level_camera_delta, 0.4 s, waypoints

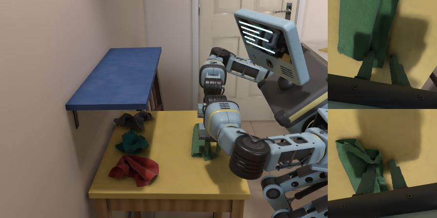R 166 702 1207, -5 100 -1, 100 5 -7, 27. L 154 702 1036, -5 100 0, 100 5 -6, 30. Base. Camera 715, -2 44 90, 100 5 0

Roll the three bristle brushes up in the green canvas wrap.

R497503501500500500492 L497503500500500500493 B500500500
